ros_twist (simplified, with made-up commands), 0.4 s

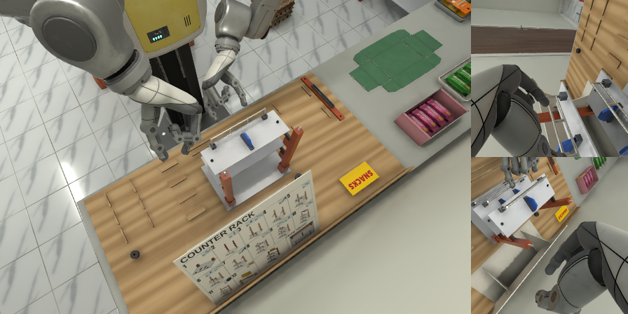R 609 -191 1283, 46 -39 -80, 6 91 -41, 14, tips 15 30 134, 17 72 135, 7 47 81, -11 43 71. L 487 -4 1103, 77 0 -64, -3 100 -4, 49, tips 11 -6 134, 16 -95 135, 7 -47 80, -11 -43 71. Base. Camera 832 -191 1701, -33 19 -92, 54 84 -2

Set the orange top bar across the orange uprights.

right_twist: {linear: {x: -0.001, y: 0.000, z: 0.000}, angular: {x: 0.00, y: 0.00, z: 0.00}}
right_gripper: {position: 0.013}
right_thumb: {thumb_x: 0.000, thumb_y: 0.000, thumb_z: 0.000}
right_index: {index_x: 0.000, index_y: 0.000, index_z: 0.000}
right_middle: {middle_x: 0.000, middle_y: 0.000, middle_z: 0.000}
right_ring: {ring_x: 0.000, ring_y: 0.000, ring_z: 0.000}
left_twist: {linear: {x: -0.004, y: 0.000, z: 0.001}, angular: {x: 0.00, y: 0.00, z: 0.00}}
left_gripper: {position: 0.049}
left_thumb: {thumb_x: 0.000, thumb_y: 0.000, thumb_z: 0.000}
left_index: {index_x: 0.000, index_y: 0.000, index_z: 0.000}
left_middle: {middle_x: 0.000, middle_y: 0.000, middle_z: 0.000}
left_ring: {ring_x: 0.000, ring_y: 0.000, ring_z: 0.000}
cmd_vel: {linear: {x: 0.000, y: 0.000}, angular: {z: 0.000}}
